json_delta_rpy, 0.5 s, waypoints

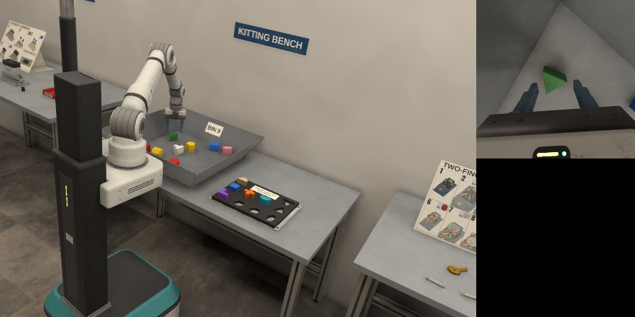R 614 293 67, -1 -1 -100, 71 -71 0, 63. Base. Camera -869 -1147 945, 75 50 -44, 60 -79 13

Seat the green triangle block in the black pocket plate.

{"arm": {"position": {"x": 0.4, "y": 0.2, "z": -30.8}, "rotation": {"roll": 0.0, "pitch": -0.1, "yaw": 0.0}}}
